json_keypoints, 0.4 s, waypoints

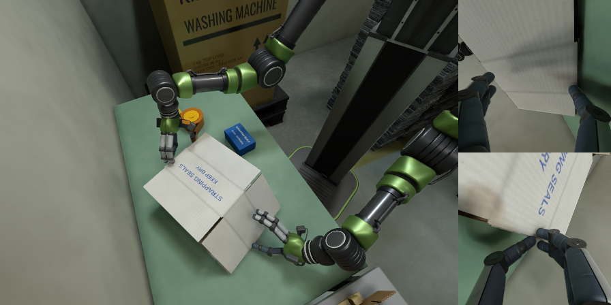R 685 -369 962, 58 41 -71, 54 46 71, 0, tips 0 -6 144, 12 11 147, -12 11 147. L 651 -6 875, 29 -93 -21, 38 31 -87, 120, tips 0 66 147, 12 -71 147, -12 -71 147. Base. Camera 793 55 1553, -36 -41 -84, -69 72 -5
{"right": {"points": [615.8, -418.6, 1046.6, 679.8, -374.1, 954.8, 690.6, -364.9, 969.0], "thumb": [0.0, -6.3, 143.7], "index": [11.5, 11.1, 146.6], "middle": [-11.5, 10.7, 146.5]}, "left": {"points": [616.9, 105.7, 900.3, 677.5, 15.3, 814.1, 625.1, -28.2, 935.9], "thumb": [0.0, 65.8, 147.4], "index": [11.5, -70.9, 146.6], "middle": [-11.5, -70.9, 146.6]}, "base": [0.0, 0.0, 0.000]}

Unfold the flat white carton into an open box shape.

{"right": {"points": [620.1, -427.6, 1065.8, 678.2, -380.6, 970.9, 692.4, -366.9, 990.4], "thumb": [0.0, -15.2, 146.7], "index": [11.5, 10.5, 146.8], "middle": [-11.5, 10.5, 146.8]}, "left": {"points": [609.8, 61.4, 880.0, 669.1, -44.7, 820.8, 621.3, -61.7, 934.6], "thumb": [0.0, 57.5, 149.7], "index": [11.5, -71.1, 146.6], "middle": [-11.5, -71.1, 146.6]}, "base": [0.0, 0.2, 0.000]}
